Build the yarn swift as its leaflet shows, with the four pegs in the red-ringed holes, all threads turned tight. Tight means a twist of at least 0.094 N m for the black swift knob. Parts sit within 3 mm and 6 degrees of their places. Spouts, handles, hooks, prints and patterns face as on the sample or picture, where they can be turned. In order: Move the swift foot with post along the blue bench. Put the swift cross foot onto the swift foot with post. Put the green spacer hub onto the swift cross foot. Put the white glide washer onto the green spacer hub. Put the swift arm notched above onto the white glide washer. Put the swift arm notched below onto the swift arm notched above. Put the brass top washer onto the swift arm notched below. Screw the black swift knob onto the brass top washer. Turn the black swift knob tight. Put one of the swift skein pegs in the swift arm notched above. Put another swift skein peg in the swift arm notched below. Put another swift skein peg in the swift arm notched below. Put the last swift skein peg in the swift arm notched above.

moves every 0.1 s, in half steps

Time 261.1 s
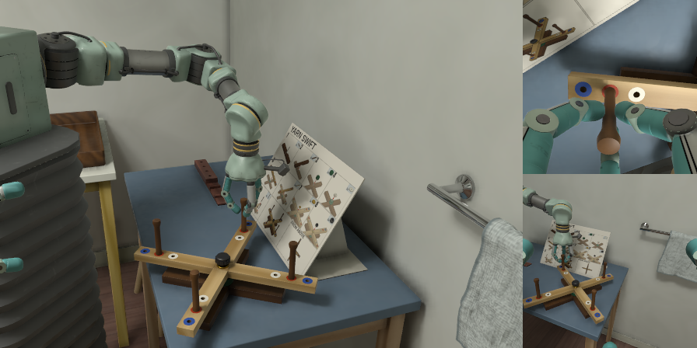C525 R418579392580507560553539425142t500418647i571541647m429541647e339634375 L494646515498600501534502406016t500515645i513493645m485491646e464572575

Lt500508501i506496501m495497501
Lt500506501i505497501
hold
Li502499501
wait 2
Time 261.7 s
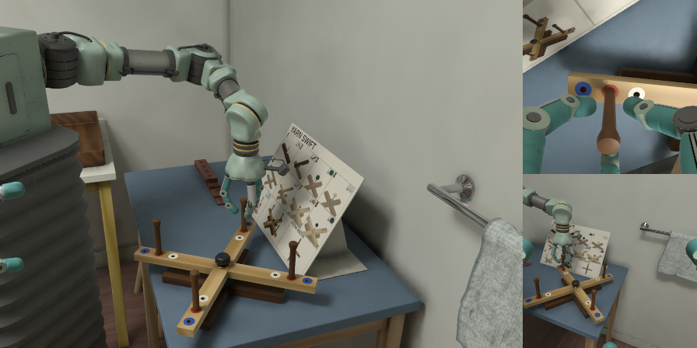C525 R418579392580507560553539425142t500418647i571541647m429541647e339634375 L494646515498600501534502406029t500523646i520489646m481489646e464572575

L496482501
L496462501
L498428500
L498400500500500498500
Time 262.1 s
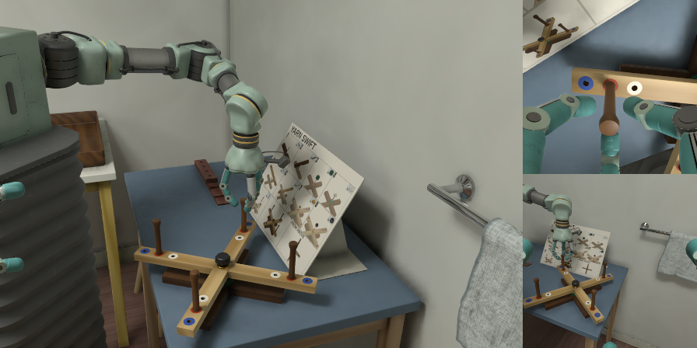C525 R418579392580507560553539425142t500418647i571541647m429541647e339634375 L494640515498600501534502406029t500523646i520489647m481489646e464570576

L500380500498500490500
L502374500498500484500
L506382500498500474500
L510396499498500466500
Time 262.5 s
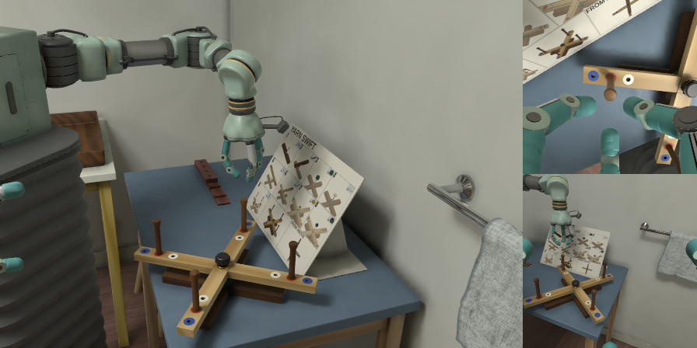C525 R418579392580507560553539425142t500418647i571541647m429541647e339634375 L495620515509600500534497406029t500523646i520489647m481489646e462562579

L512414499496500458500
L512430499495500456500
L512444499495500454500
L514454499495500454500
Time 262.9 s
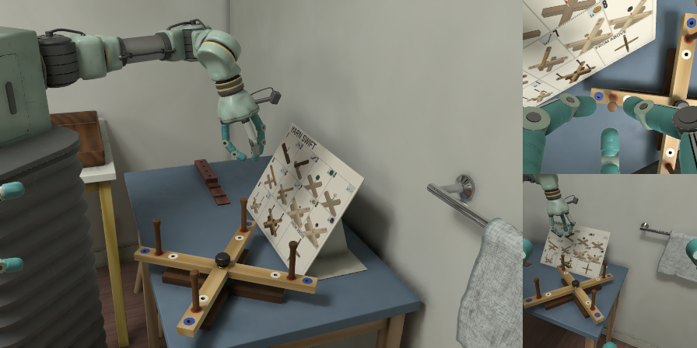C525 R418579392580507560553539425142t500418647i571541647m429541647e339634375 L498609514533594497531486406029t500523646i520489647m481489646e459559583

L514464499495500454500
L516470498495500456500
L514478499496500460500
L512486499497500464500
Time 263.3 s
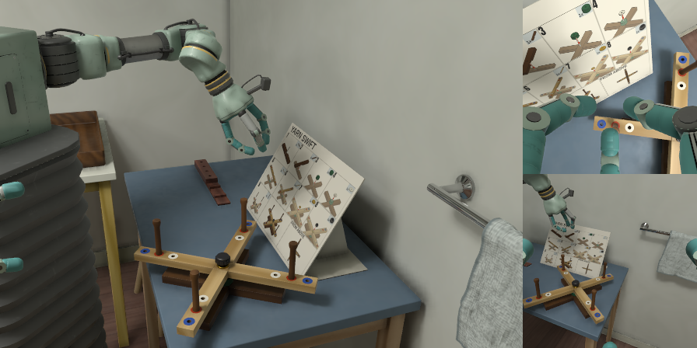C525 R418579392580507560553539425142t500418647i571541647m429541647e339634375 L502604514555583495527477407029t500523646i520489647m481489646e457559586

L508492498497500472500
L504498499497500480500
hold
hold
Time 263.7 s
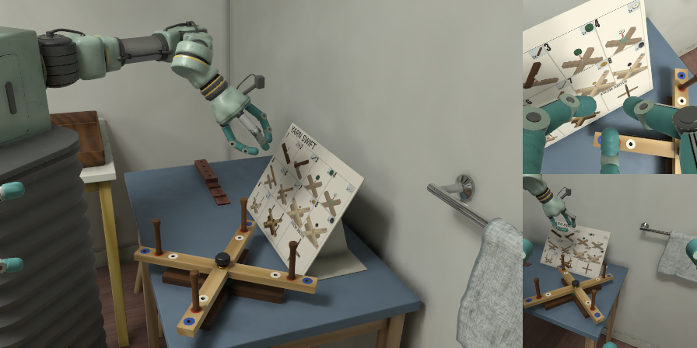C525 R418579392580507560553539425142t500418647i571541647m429541647e339634375 L503604514564577494524473407029t500523646i520489647m481489646e456560587

hold
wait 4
L498500500
hold
hold
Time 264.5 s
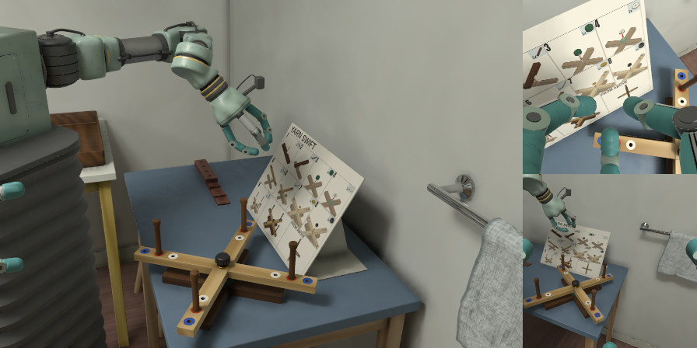C525 R418579392580507560553539425142t500418647i571541647m429541647e339634375 L504604514564577494524473407029t500523646i520489647m481489646e456560587

hold
hold
L496496501
hold
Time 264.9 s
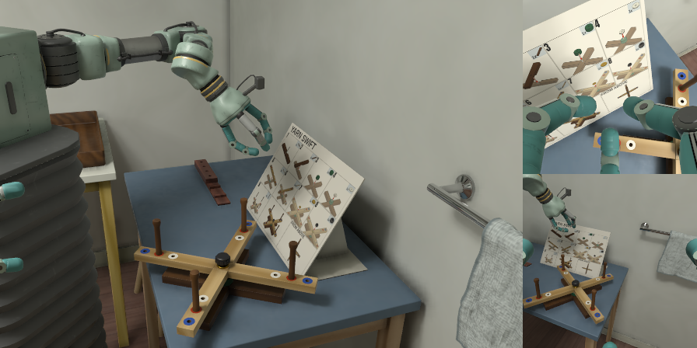C525 R418579392580507560553539425142t500418647i571541647m429541647e339634375 L503604514564577494524473407029t500523646i520489647m481489646e456560587

hold
hold
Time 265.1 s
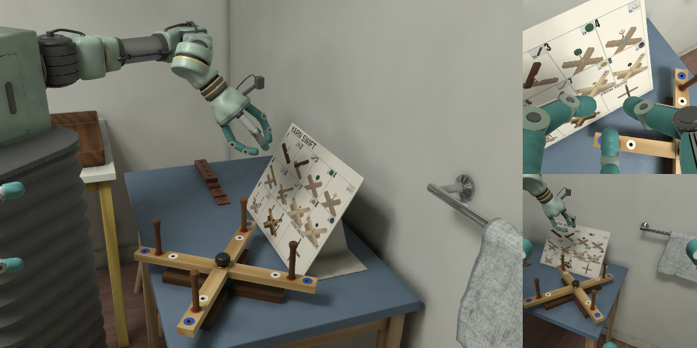C525 R418579392580507560553539425142t500418647i571541647m429541647e339634375 L503604514564577494524473407029t500523646i520489647m481489646e456560587

hold
hold
hold
L498498500
done
